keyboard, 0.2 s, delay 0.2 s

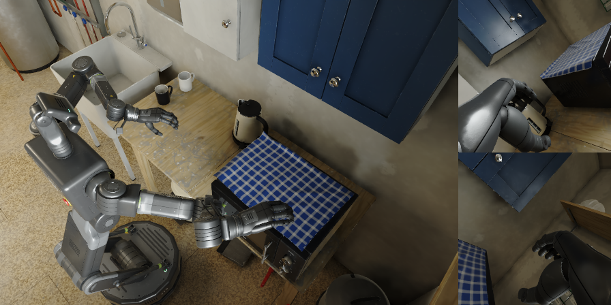R 137 898 441, 65 74 16, 69 -67 29, 70, tips 15 4 124, 21 89 126, 4 89 125, -13 90 122, -27 90 109. L -262 1067 932, 54 84 1, -84 54 0, 70, tips 15 -4 124, 21 -89 125, 4 -89 125, -13 -90 122, -28 -90 109. Camera 2261, 0 80 61, 100 0 0

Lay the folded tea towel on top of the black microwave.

R> x1
